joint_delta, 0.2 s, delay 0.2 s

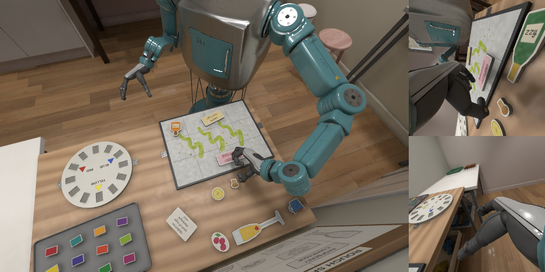R joints -7 15 -15 144 -17 -70 98, 445 -191 44, 62 51 -59, 58 -81 -9, 96, tips 15 -12 123, 21 106 124, 4 106 125. L joints 68 64 -61 79 126 -84 -140, 502 324 48, 40 -41 -82, 70 71 -1, 29, tips 16 -17 107, 16 -77 108, 6 -44 74. Torso joints 228. Base. Camera 734 329 676, -40 -23 -89, -53 84 2

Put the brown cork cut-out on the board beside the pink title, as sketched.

R499500500501500500500500 L549411495287455383392501t500500500i500500499m500500500 B500500500
